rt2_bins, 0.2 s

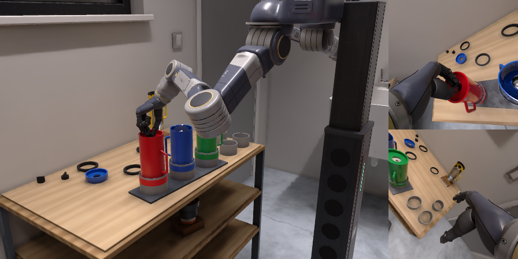R 392 -310 347, -1 -2 -100, 93 37 -2, 96, tips 15 -12 123, 24 106 124, 6 107 125, -10 40 66, -22 40 59. L 446 312 234, -1 1 -100, -95 -30 1, 4, tips 14 -39 124, 24 -60 126, 6 -56 125, -10 -41 62, -21 -40 56. Base. Camera -345 1141 615, 56 -77 -31, -81 -59 -1

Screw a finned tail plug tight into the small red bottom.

0 128 128 128 128 128 128 0 128 128 128 128 128 128 128 128 128 128 128 128 128 128 128 128 128 128 127 128 96 255 129 126 127 128 129 127 128 129 127 128 128 128 128 128 128 128 128 128
